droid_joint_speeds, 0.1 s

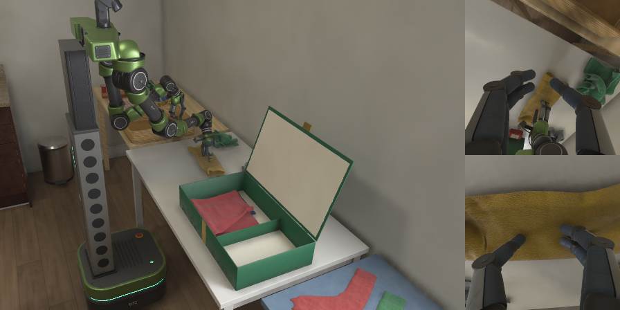R joints -30 29 59 -34 -109 -60, 557 -14 31, 1 0 -100, 7 100 0, 54, tips 0 -36 145, 12 35 147, -12 35 147. L joints -5 -2 132 -16 -92 -161, 461 218 211, 0 0 -100, 94 34 0, 23, tips 0 20 146, 12 -19 147, -12 -19 147. Torso joints 678. Base. Camera -331 -1954 1185, 42 77 -47, 89 -46 5

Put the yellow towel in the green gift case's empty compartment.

[0.00, 0.01, -0.04, 0.01, 0.03, 0.02, 0.57, 0.000, 0.000, 0.000, 0.000, 0.000, 0.000, 0.000, 0.000, 0.000, 0.00, 0.00, 0.00, 0.00, 0.00, 0.00, 0.82, 0.000, 0.000, 0.000, 0.000, 0.000, 0.000, 0.000, 0.000, 0.000, 0.000, 0.000, 0.000, 0.00]
